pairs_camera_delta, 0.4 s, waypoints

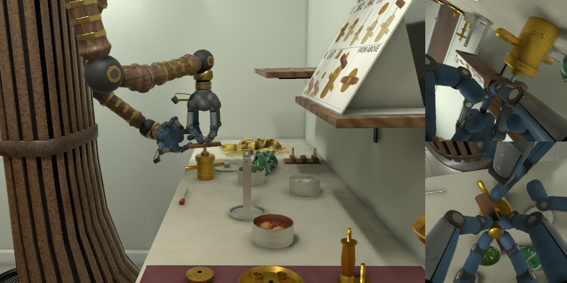R -29 -12 1472, 2 98 20, 82 -13 56, 21, tips 0 -21 177, 20 -1 177, 0 20 178, -20 0 177. L -89 10 1493, 65 23 -72, 19 87 45, 14, tips 0 0 178, 34 0 132, 0 -34 132, -34 0 132. Camera 1209, -2 -98 -19

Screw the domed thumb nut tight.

R: position x=+0 y=+3 z=+0 rotation rx=+0.7 ry=+29.9 rz=+5.9 grip=-15 thumb thumb_x=+0 thumb_y=+9 thumb_z=-5 index index_x=-12 index_y=+3 index_z=-6 middle middle_x=-1 middle_y=-15 middle_z=-8 ring ring_x=+13 ring_y=-2 ring_z=-7 | L: position x=+0 y=+0 z=+0 grip=+1 thumb thumb_x=+0 thumb_y=+0 thumb_z=+0 index index_x=+0 index_y=+0 index_z=+0 middle middle_x=+0 middle_y=+0 middle_z=+0 ring ring_x=+0 ring_y=+0 ring_z=+0
